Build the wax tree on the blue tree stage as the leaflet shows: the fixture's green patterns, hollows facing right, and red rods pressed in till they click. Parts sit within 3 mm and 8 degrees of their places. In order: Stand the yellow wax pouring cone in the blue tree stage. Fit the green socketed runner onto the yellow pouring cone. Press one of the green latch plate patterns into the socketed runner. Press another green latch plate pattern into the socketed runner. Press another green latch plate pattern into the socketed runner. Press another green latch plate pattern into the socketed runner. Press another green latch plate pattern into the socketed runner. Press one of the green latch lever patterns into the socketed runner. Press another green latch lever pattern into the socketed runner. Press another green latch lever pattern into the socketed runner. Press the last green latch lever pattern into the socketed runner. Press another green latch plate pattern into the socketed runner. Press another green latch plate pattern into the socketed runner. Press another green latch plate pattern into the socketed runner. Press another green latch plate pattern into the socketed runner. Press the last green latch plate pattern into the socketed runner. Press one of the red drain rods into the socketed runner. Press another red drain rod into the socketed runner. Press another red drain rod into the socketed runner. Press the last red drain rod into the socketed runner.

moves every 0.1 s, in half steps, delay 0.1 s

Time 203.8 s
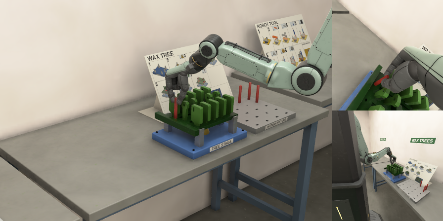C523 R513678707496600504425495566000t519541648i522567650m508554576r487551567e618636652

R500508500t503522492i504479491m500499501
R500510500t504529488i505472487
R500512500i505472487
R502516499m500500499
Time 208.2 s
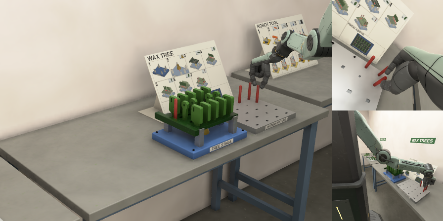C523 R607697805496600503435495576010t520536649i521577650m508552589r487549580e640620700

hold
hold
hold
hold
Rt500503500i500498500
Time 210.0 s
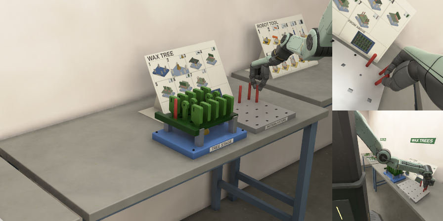C523 R607699804497600504435495576000t520545648i522571650m508552585r487549576e640620700

R495448494m500500496r500500497
R488434483m500500496r500501497
R473434466
R458442447500498500500m500500497r500501497
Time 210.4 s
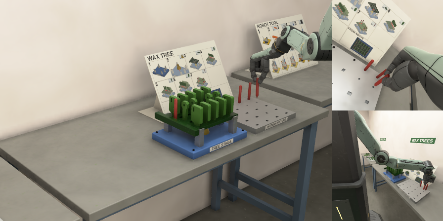C523 R606689803497600504435494576000t520545648i521571650m508552580r487549572e640623696

R447452432
R441456424498498501500m500501498r500501497
R438460421498496501500
R438464421
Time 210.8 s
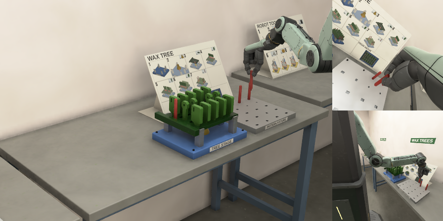C523 R595677789496600505434494575000t520545648i521571650m508552577r487550569e637631683

R438464421497496499500m500501499r500501499
R437464419
R435464420498496501500
R438464421498496501500
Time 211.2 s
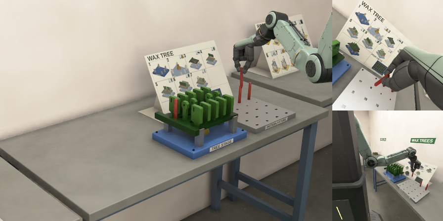C523 R581668771497600505432494574000t520545648i521571650m508554576r487552567e635635671

R438464421498496501500
R437464419498496501500
R437464419
R438464421497496499500
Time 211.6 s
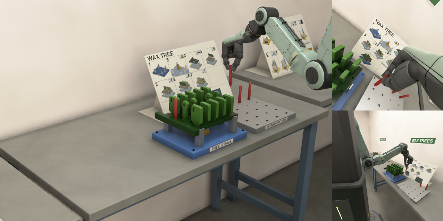C523 R567660753496600505431494572000t520545648i521571650m508554576r487552567e632637663

R438464421
R438464421498496501500
R438464421
R438462421498496501500
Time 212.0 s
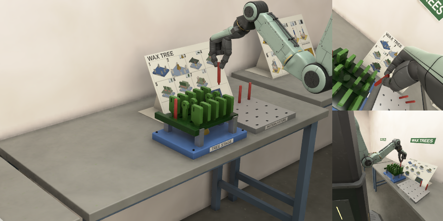C523 R553652736497600504429495570000t520545648i521571650m508554576r487552567e629638658

R438462421
R438464421498496501500
R438472421
R437484419498496501500
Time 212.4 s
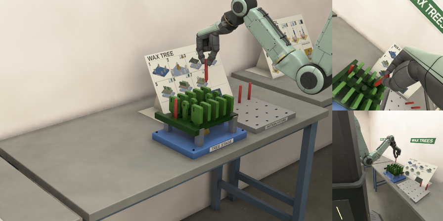C523 R539644718496600504428494569000t520545648i521571650m508554576r487552567e623637656

R440506422500496500500
R446542430
R458572447498496501500
R476592467
